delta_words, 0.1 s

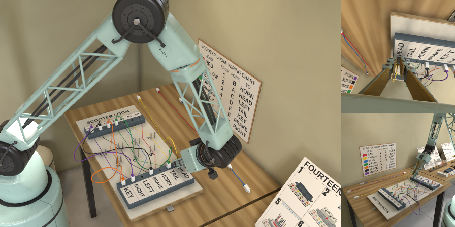R 71 956 983, -33 74 59, -87 0 -49, 12. Camera 1029, 2 59 81, 100 -4 0

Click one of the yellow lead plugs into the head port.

R up 1 tipaway 0 open 12
